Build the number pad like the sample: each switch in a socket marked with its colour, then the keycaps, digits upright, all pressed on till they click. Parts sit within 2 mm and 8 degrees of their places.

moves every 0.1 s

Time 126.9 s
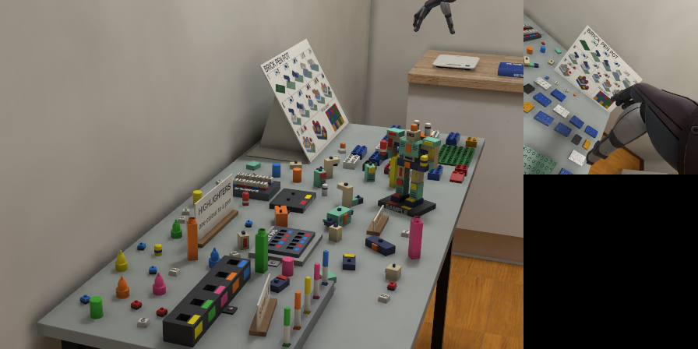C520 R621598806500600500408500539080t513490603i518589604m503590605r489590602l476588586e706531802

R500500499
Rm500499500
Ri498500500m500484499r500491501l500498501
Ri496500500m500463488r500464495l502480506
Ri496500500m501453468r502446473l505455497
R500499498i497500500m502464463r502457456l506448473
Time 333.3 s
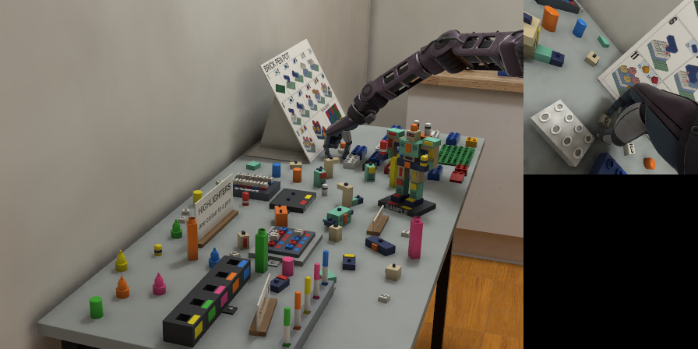C520 R555683782500600500401500516017t513519605i512560606m506536562r492534555l482533550e622602746

Rt500505500i500493500
Rt500505500i501493500
Rt500504500i501493500
Rt500505500i501492500
Rt500501500i501495499
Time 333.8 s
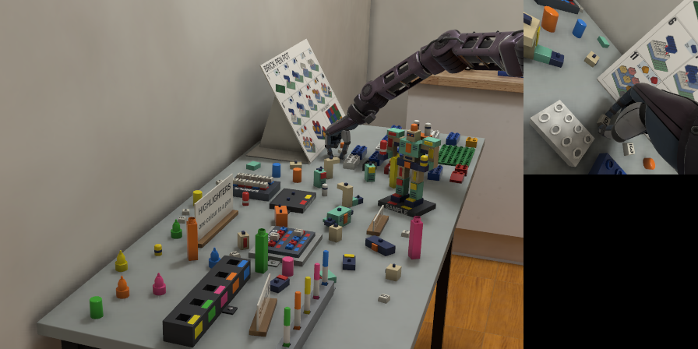C520 R555683782500600500401500517006t513525605i513552607m506536562r492534555l482533550e622602746

Rt500507498i501490497m500500499r500500499
Rt501513495i502486494m500500497r500500497l500500498
Rt502517494i503484494l501500498
R500497498i503485494m500500497
R500494499t502517494i503484494m500500497r500500498l501501498
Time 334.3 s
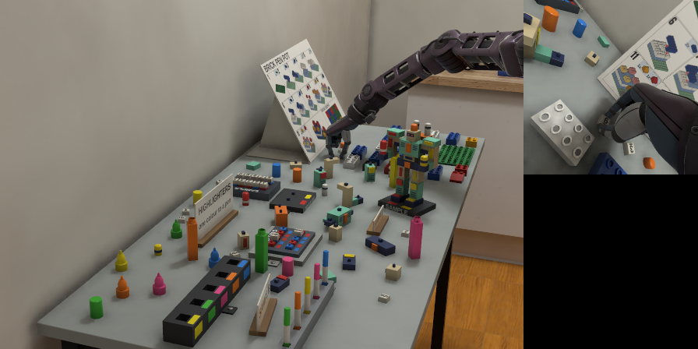C520 R555683782500600500401500516004t513526604i514549606m506537560r492534553l482533548e622601747

R500490497502501499500t502517495r500500498e507495504
R499487492505502499500
R498485488507501499500m500500497r500500498l500500498
R497484486508500499500
R498487485508501498500
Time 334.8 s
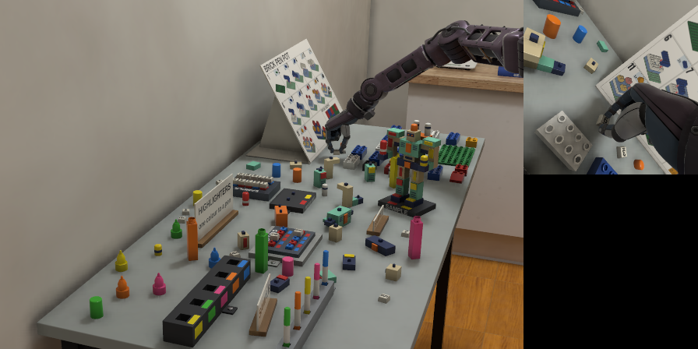C520 R554677779502600509402500518004t513527605i514550606m506537555r492534550l482534545e626595749

R498489484509501498500m500500498r500501498l500500498
R497491484510502498500
R496492484511502498500
R496492484511502498500t503516495m500501499r500501499l500501499
R496492484511501498500
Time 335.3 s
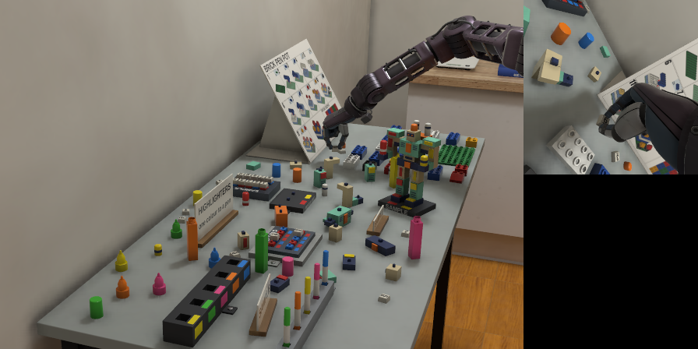C520 R552672771506596526402501521004t513527605i514550606m506537553r492535548l482534543e629593750

R494489478511502498500
R491485465510503498500
R487482453507504498500
R486485448503505499500e480500491
R486489447499505500500
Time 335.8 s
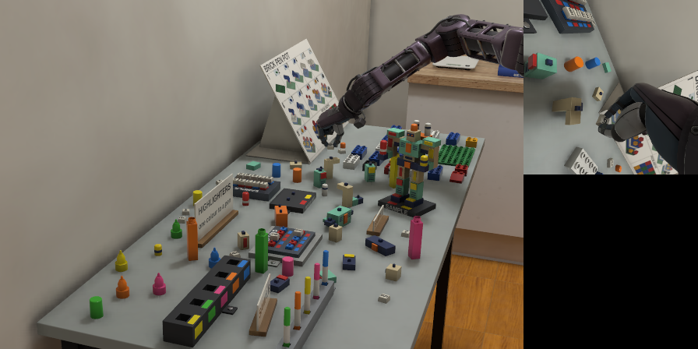C520 R547665753511592539404500527004t514527605i514550606m506538553r492536548l482535543e622592748

R487495447495504501500
R487498447492504502500
R487499447490504503500
R487499446489503504500
R487499447489503504500
